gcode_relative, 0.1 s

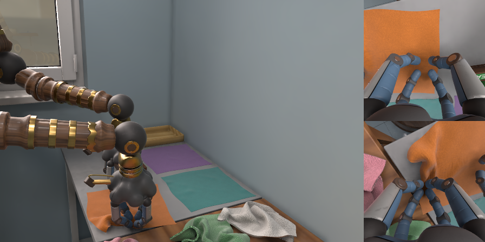R 363 -355 801, 15 20 -97, 97 14 18, 13, tips 0 -16 179, 17 0 179, 0 16 179, -16 0 178. L 431 -180 803, 0 -1 -100, -36 93 -1, 33, tips 0 27 179, 26 0 179, 0 -26 179, -26 0 179. Base. Camera -47 -1023 1341, 63 72 -30, 76 -65 3

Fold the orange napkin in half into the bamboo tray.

T1 G91 G1 X0.1 Y0.4 Z2.0 A0.0 B0.0 C0.0 S3.8
T1 M100 (thumb) 0.0 1.7 -1.5
T1 M100 (index) -3.4 0.2 -2.4
T1 M100 (middle) 0.0 -4.1 -2.5
T1 M100 (ring) 3.6 -0.2 -2.6
T2 G91 G1 X0.1 Y-0.5 Z-1.4 A0.0 B0.0 C0.0 S33.3
